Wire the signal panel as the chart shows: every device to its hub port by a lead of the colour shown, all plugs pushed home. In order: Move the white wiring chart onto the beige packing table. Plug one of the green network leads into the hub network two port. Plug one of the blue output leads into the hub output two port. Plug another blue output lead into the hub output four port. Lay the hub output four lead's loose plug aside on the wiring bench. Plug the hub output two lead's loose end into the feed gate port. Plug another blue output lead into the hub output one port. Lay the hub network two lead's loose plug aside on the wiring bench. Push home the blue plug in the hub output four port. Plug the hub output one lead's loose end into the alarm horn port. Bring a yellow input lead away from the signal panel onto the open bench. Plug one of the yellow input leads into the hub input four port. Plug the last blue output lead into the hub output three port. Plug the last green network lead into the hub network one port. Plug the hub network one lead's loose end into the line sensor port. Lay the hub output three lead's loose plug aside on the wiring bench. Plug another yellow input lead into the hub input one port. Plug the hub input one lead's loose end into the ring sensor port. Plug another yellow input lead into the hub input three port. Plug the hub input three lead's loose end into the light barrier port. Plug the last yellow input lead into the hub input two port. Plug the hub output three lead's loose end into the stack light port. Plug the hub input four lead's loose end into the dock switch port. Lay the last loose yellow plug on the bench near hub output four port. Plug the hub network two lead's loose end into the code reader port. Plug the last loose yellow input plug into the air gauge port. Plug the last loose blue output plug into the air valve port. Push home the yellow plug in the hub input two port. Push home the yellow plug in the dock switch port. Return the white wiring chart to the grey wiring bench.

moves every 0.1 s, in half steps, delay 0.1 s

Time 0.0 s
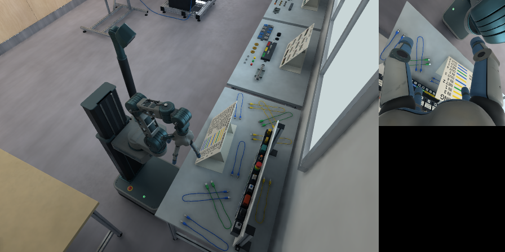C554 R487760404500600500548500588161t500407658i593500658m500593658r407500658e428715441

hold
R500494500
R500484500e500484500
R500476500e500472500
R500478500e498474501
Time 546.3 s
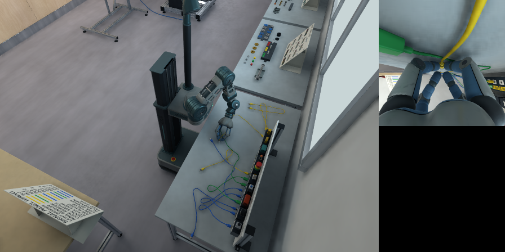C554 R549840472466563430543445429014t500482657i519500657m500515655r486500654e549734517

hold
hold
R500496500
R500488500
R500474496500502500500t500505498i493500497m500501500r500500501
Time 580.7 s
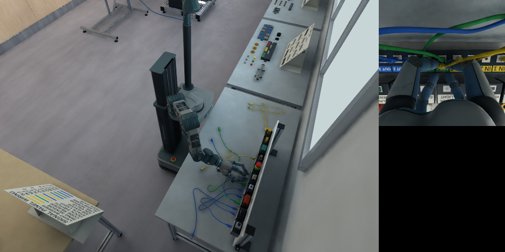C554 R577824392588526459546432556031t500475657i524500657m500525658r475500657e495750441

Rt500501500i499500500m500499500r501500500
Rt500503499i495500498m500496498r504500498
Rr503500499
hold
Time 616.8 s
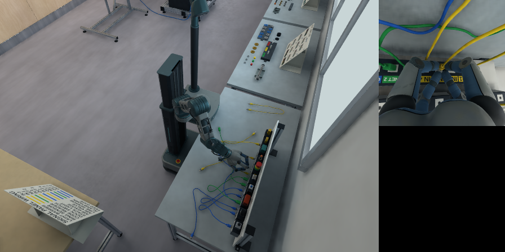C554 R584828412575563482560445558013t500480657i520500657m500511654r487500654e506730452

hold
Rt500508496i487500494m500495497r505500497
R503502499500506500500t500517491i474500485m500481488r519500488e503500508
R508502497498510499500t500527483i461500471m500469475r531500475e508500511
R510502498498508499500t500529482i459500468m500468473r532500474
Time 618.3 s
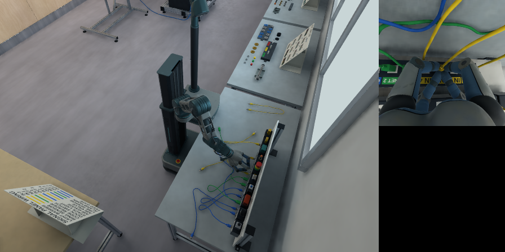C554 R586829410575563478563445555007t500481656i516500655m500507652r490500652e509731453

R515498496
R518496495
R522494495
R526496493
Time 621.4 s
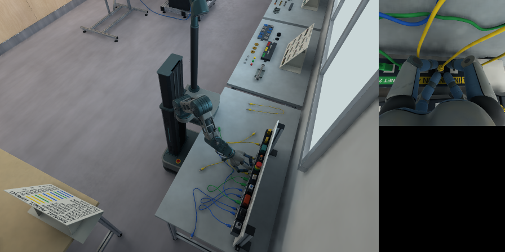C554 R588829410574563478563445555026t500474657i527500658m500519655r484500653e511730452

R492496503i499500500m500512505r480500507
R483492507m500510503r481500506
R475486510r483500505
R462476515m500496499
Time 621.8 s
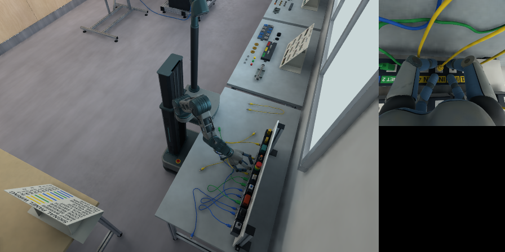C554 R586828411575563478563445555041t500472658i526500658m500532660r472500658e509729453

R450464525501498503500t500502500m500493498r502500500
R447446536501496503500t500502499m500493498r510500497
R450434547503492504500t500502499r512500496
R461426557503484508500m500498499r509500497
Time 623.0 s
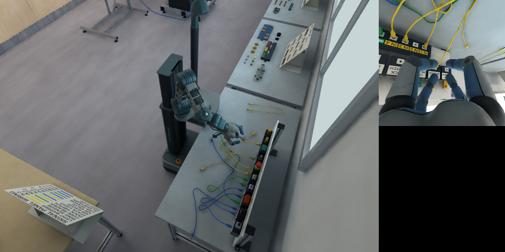C554 R574794446567574508543453577034t500474657i526500658m500526657r474500657e490710483

R558510577500462504500
R562526573500464504500e547514472
R564540569501468503500
R562550564500472500500
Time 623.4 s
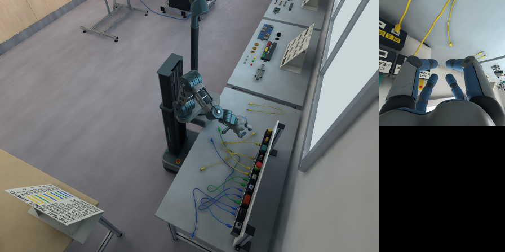C554 R586796463559577525522455586034t500474657i526500658m500526657r474500657e498711480

R564560556500476500500
R559570547501480498500
R555576542502482496500
R551580536502484496500
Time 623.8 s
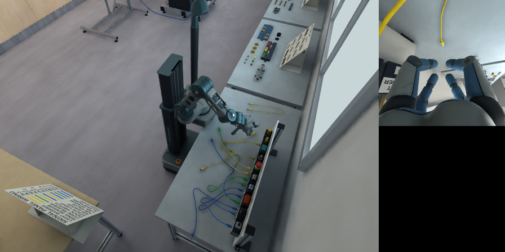C554 R599809476553577536505454589034t500474657i526500658m500526657r474500657e514716473

R545580531502486496500
R538570523500490496500
R528554516
R516530508501500498500
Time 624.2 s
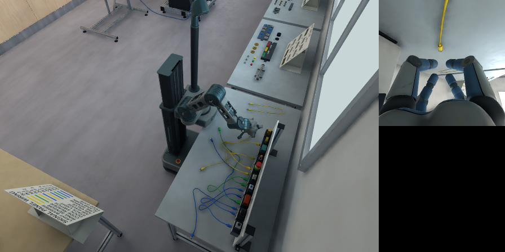C554 R608825483550575543494453588034t500474657i526500658m500526657r474500657e531725466

hold
R498502499
R498500499
R500502500501500498500
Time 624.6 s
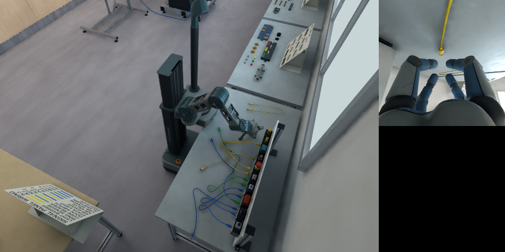C554 R610829484551574544494453588034t500474657i526500658m500526657r474500657e534728465

R502514501506498492500
R503528499514498485500
R502534496516500481500
R500532496516500481500
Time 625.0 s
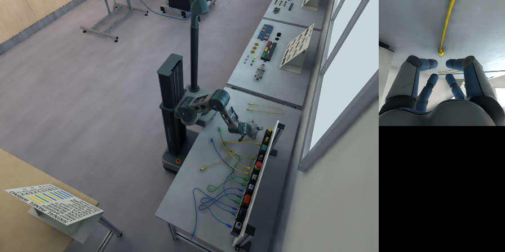C554 R611832485554569548490449585034t500474657i526500658m500526657r474500657e536732462

R500528500511500487500
R500524500e503530488
R500516500
R499510502t500505500i494500500m500495500r505500500
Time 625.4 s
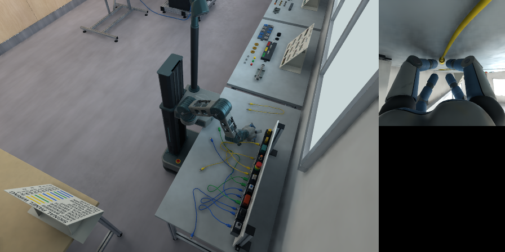C554 R611838484560560553485444581034t500474657i526500658m500526657r474500657e538741456

R500508500
R498508499t500505500i494500500m500495500r505500500
R496506498t500505500i495500500m500495500r505500500
R497506496t500499500i500500499m500495500r505500500
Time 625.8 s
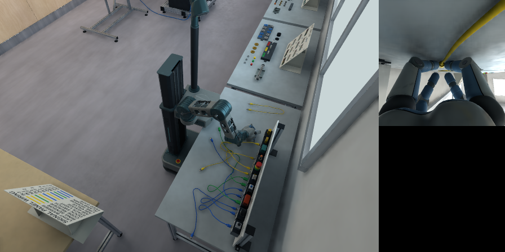C554 R611840484560560553485444581025t500479657i521500658m500522657r478500657e539743455

R499506497t500502499i496500498m500497499r503500499
Rt500504498i492500496m500494497r505500497
hold
hold
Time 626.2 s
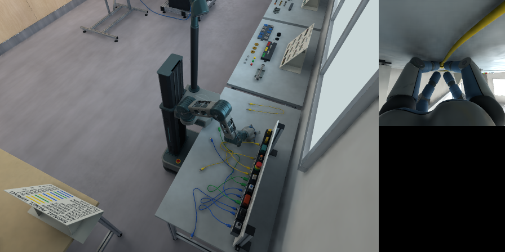C554 R611840484560560553485444581018t500480657i519500657m500517657r483500656e539743455

Rm500499499
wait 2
R500500500
R500496500
R500494500
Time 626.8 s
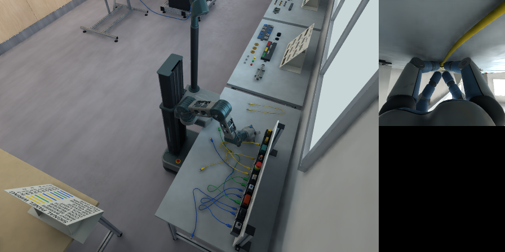C554 R611840484560560552485444581015t500480657i519500657m500514654r486500655e539743455

R499490502t500503499i494500498m500501501r499500501
R497482501i495500498m500502501r498500501
R496472498
R494458495500502500500r499500500
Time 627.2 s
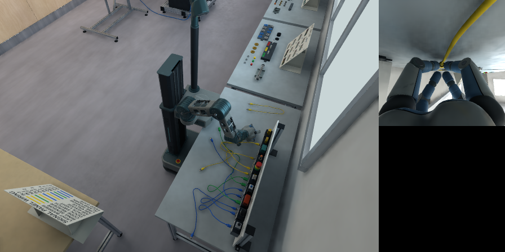C554 R611837484560560552485444581016t500480657i519500657m500515655r485500655e538741456

R488444492500504500500
R478434487500506500500
R467430482499506502500
R460430478499506502500
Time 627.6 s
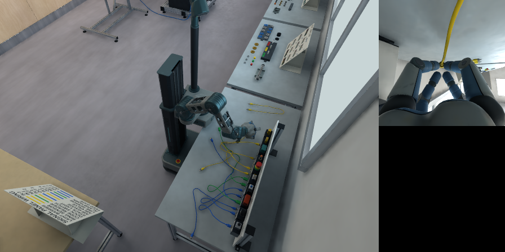C554 R607825482562561550488444582017t500480657i519500657m500516655r484500655e530732459

R459432475499508502500
R456436472499510502500i494500498m500499500r501500500
R452438470502510501500t500504498i493500497r502500499
R450442467502510501500t500505498i492500497m500498499r503500499
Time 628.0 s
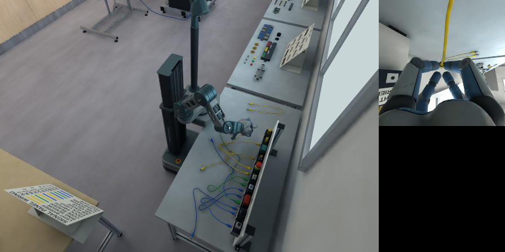C554 R598810476564562545495445583017t500480657i519500657m500515655r484500655e516722465

R447448463500514500500i491500496m500497499
R446452460501518498500m500498499
R446456456501520498500i493500497m500499500
R446462451501522498500i492500497
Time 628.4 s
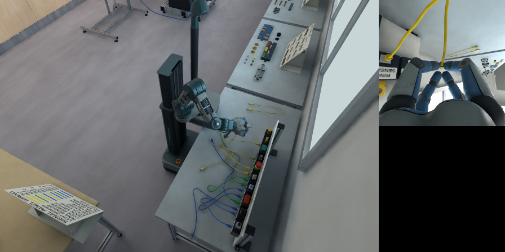C554 R586799468570561537504445583014t500480657i519500657m500513655r487500654e502716471

R445468449502524496500m500499500
R446476442502526496500t500503499i494500498m500501501r498500501
R448486439502526496500m500502501
R452494434503526495500
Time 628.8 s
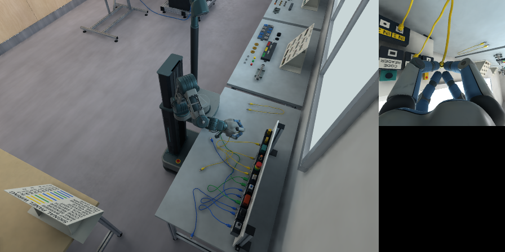C554 R574793456577559524518444580015t500480657i519500658m500513655r486500655e491713477

R456502432504528493500
R459510429503528490500e472514489
R464516429501530489500e478514481
R471522428499530488500
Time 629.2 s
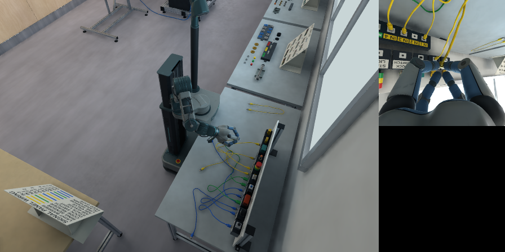C554 R565794440584554508531440574016t500480657i519500658m500515656r485500655e484715476

R479528425499528488500
R485532426500528487500
R491532427500528487500
R500536427497526488500t500504498m500499499r501500500
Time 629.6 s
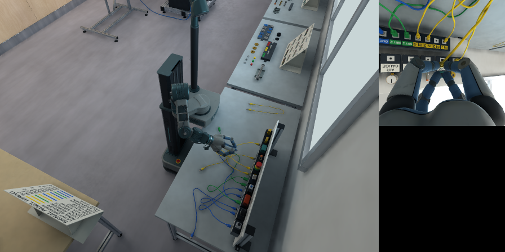C554 R561799424588546490540437567016t500480657i519500658m500515656r485500655e482719468

R508540428495526487500t500505498i493500497
R514542431496528485500i492500496m500498499r502500499
R521542435494528484500t500506498i491500496m500498499r502500499
R528546438494526486500r502500499
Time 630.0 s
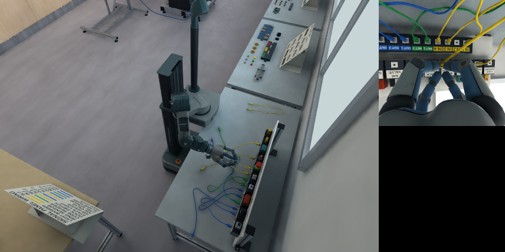C554 R563808408589536472545434560015t500480657i518500658m500514655r486500655e484728455

R533548442495522488500
R536546453495514491500
R536542467497508496500
R534536481
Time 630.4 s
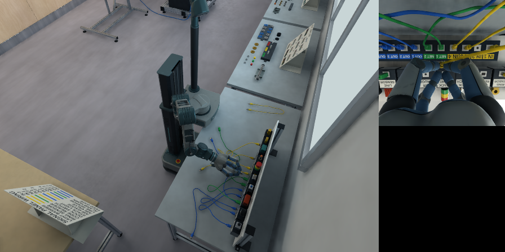C554 R569817396587528460547432556013t500481657i518500658m500513654r487500654e490740443

R529526492500502500500
R515514496t500505498i492500497
R505504498t500503499i494500498m500502501r498500501
hold
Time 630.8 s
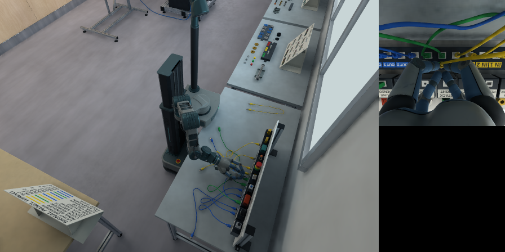C554 R574822394587528459548432556014t500480657i519500658m500513654r487500654e496746439

hold
Rt500504498
hold
R504506500498494499500
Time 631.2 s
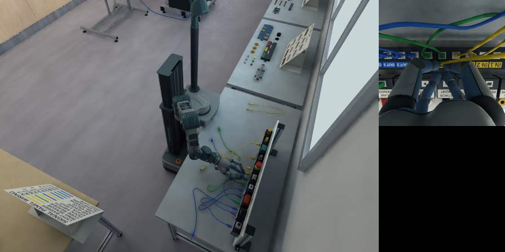C554 R574822394587528459548432556015t500480658i519500658m500514655r486500655e496746439

R509512500495490497500
R507512499496492498500t500502499i496500498m500502501r498500501
R503506499t500500499i500500499m500505502r495500502
R502502501t500498500i503500499m500507502r493500502
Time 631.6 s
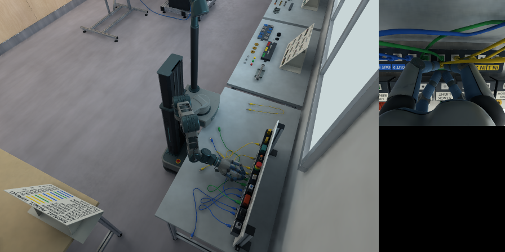C554 R575824394589526463545433559017t500480658i519500658m500515656r485500656e495749437

R502502501i503500499
R503504499r496500501
R503506499t500499500
Ri501500500
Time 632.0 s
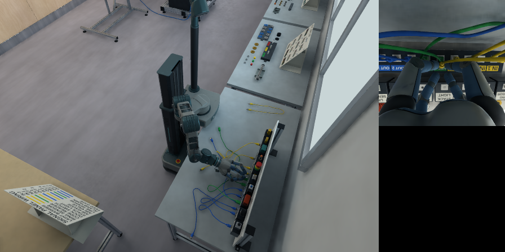C554 R576825394589526463545433559024t500478657i522500657m500521657r479500657e496750437

hold
hold
hold
Ri499500500
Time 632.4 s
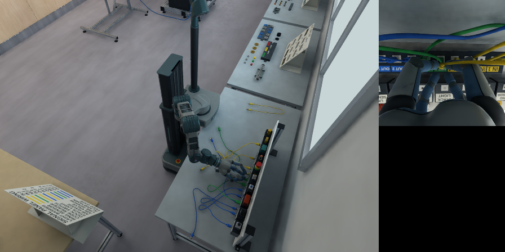C554 R576825394589526463545433559025t500477657i523500657m500522657r478500657e496750437

Rt500501500
hold
hold
hold
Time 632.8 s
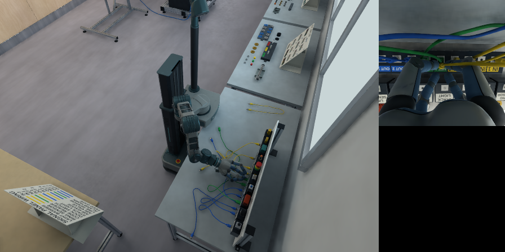C554 R576825394589526463545433559025t500478658i523500658m500522657r478500657e496750437

Ri499500499
Ri498500499
hold
hold
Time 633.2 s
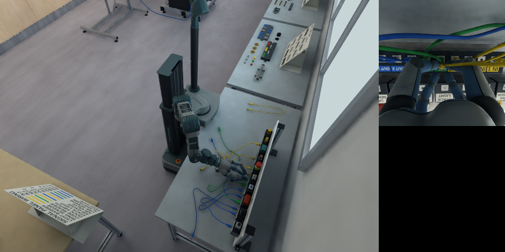C554 R576825394589526463545433559025t500478658i522500657m500522657r478500657e496750437

hold
hold
Rt500501500
hold
Ri498500500
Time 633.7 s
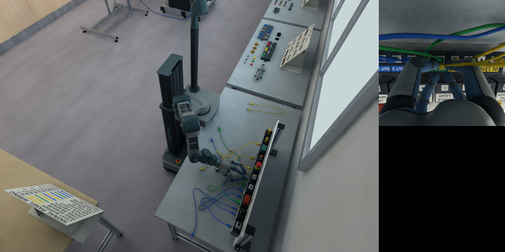C554 R576825394589526463545433559025t500478658i522500657m500522657r478500657e496750437

hold
hold
hold
hold
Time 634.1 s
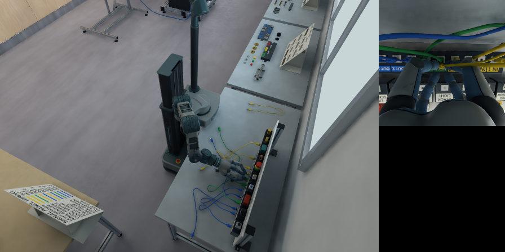C554 R576825394589526463545433559025t500478658i522500658m500522657r478500657e496750437

Rt500501499
Rm500498500r502500500
Rt500504498i494500498m500495498r505500498
Rt500507498i490500496m500491496r510500496
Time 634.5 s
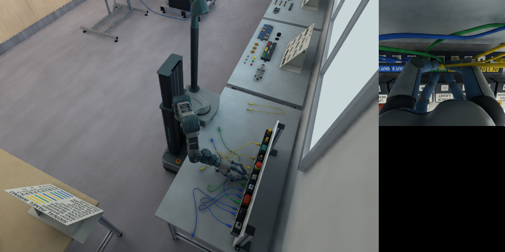C554 R576825394589526463545433559025t500478657i522500658m500521657r478500658e496750437

hold
Rt500506498i491500496
Rt500506497i491500496m500497499
R499498502
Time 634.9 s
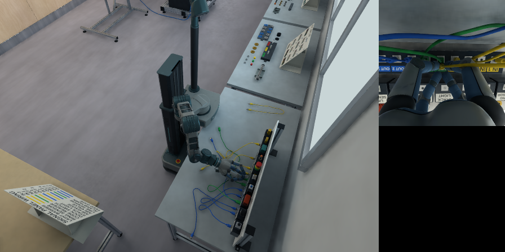C554 R576825394589526463545433559015t500480657i520500657m500513654r487500654e496750437

R495492502
R490482506
R483468516499500502500
R481452529500498504500
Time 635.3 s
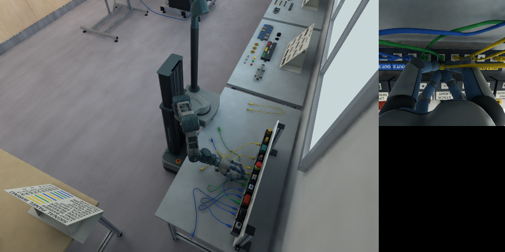C554 R574823394589526463545433559013t500480657i520500657m500512654r488500654e495749438

R488436548502498505500
R501424563503496508500
R512424575505496509500
R522430582505496509500
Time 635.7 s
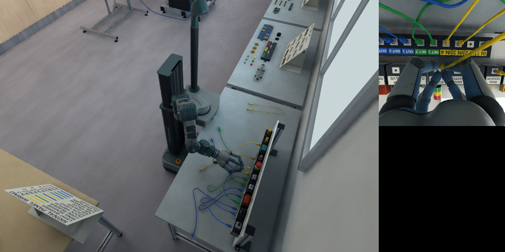C554 R572810404588530464547434559013t500480657i520500657m500512654r488500654e493733448

R531440586504496511500e509424600
R538450592505494512500e507432604
R543458594505494512500e500446605
R547470594505496512500e492466598
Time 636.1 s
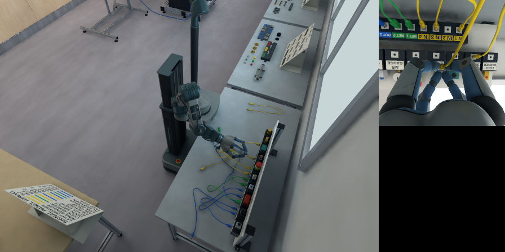C554 R578797422587538467550436559013t500480657i520500657m500512654r488500654e494716469

R549482595504496511500e492478585
R552494594504496511500e497488565
R558508591505496512500e512494544
R561522585505496512500e529500523
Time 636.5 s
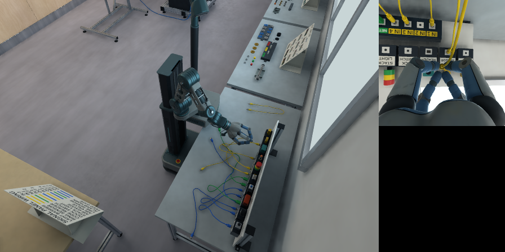C554 R588794442584545471553438558013t500480657i520500657m500512654r488500654e494711487

R560536569504496511500
R553546550504498511500
R542544527
R530534512501498503500
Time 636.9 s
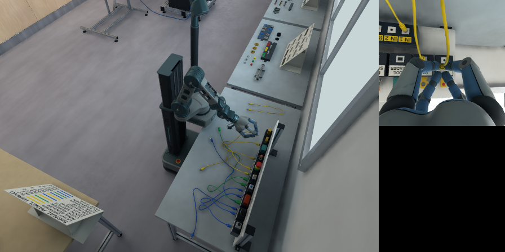C554 R601801457581553475556441557013t500480657i520500657m500512654r488500654e503712489

R516518503
R504506500
hold
hold
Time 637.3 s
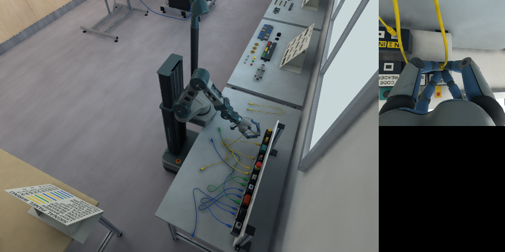C554 R605805459581554476556441558013t500480657i520500657m500512654r488500654e509714488

R503502495501502503500
R506502492503504504500t500513494i480500489m500489493r512500493
R508500493503504504500t500523487i466500477m500475482r525500482
R506500496t500529481i457500466m500467473r533500473
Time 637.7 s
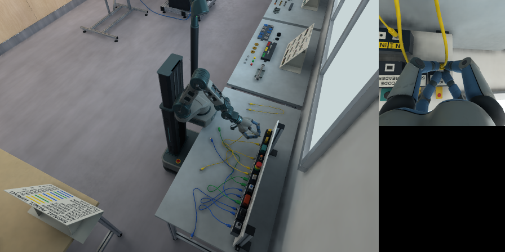C554 R605806458580555475558441556012t500481657i520500657m500511653r489500653e509714487

R504500500m500469475
Ri458500467r530500475
R500500500
hold
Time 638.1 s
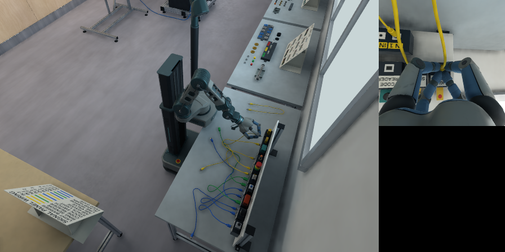C554 R606806458579556475559441556007t500483655i518500656m500509652r492500652e510714487

hold
R504500497
R509502495
R510502494
R509500495
R509498495
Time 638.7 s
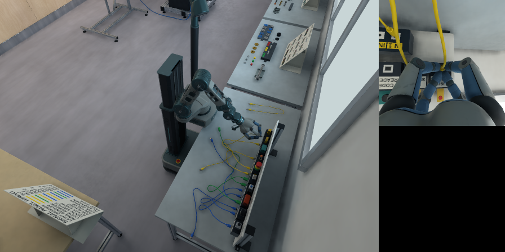C554 R608806457579556475559442555007t500483655i518500656m500509652r492500652e511715486

R512496493
R515496492
R519496489
R521496488t500525484i458501467
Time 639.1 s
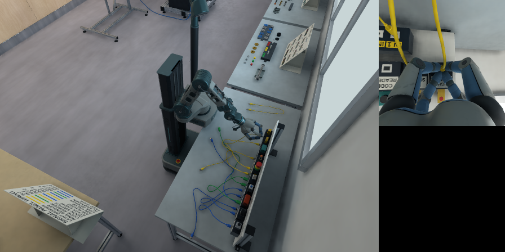C554 R609806456579557475560442555006t500484655i518500656m500509652r492500652e512715486

R524494487
hold
hold
hold
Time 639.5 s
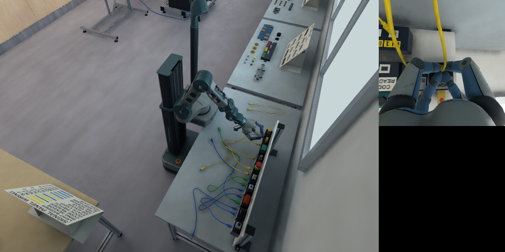C554 R610806455578558476560442555005t500484654i519500656m500509652r492500652e513715485

R510496494t500520488i466500477m500477482r523500482
R504500495t500507497i487500494m500491495r508500495
R502500496t500499500i501500500m500501500r499500500
R501500498t500497500i503500500m500503500r497500500
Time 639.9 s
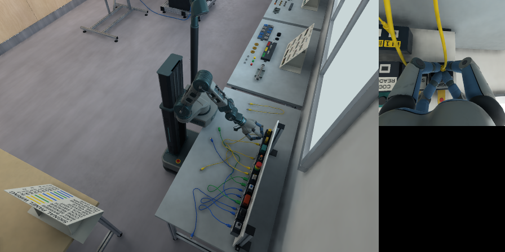C554 R610806455579557475559442555007t500484655i520500657m500510652r491500652e513715485

R500500500t500496500i503500500m500503500r497500500
R497502501i501500499
hold
R495500502t500501500
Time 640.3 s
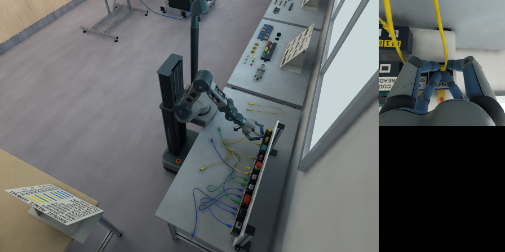C554 R610806455579556475559441555014t500480655i524500657m500513652r487500653e513715485

R489498504
R483496507
R477494511
R473488514t500498501m500505502r494500502
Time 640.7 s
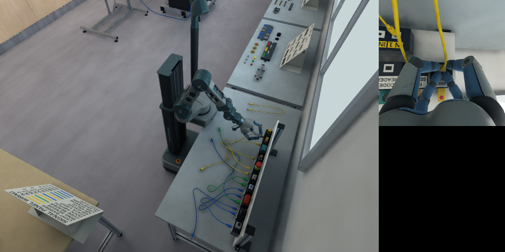C554 R607806456579556475559442555013t500481655i524500657m500513652r487500652e511715486

R464474518t500495502i501500500m500509503r491500503
R462464519t500495502i502500501m500510504r490500504
R474474512t500496502m500508503r492500503
R492490503t500497501m500505502
